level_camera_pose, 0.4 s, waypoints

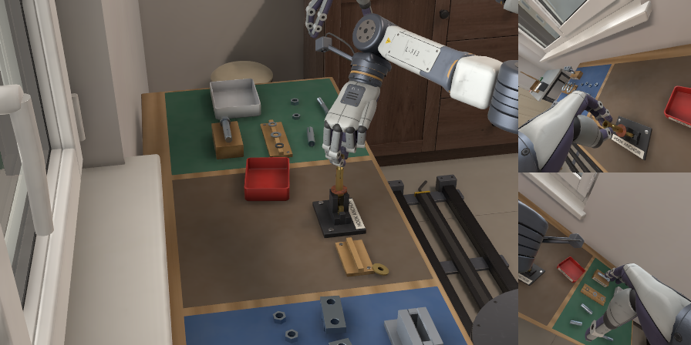R 149 575 1442, 0 100 0, -99 0 -14, 96, tips 15 -12 123, 21 106 124, 4 106 125, -13 107 122, -28 104 102. L 127 725 1204, -1 100 1, 53 0 85, 7, tips 14 -36 124, 24 -57 125, 6 -58 125, -10 -42 57, -22 -41 52. Camera 867, -2 53 85, 100 3 0
R537644611500600500401500486096t500500500i500500500m500500500r500500500l500500500 L532681551499600501553500585007t500500500i500500500m500500500r500500500l500500500

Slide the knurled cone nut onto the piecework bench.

L532680551500600500507500600000t504485495i498508497m500506497r500499499
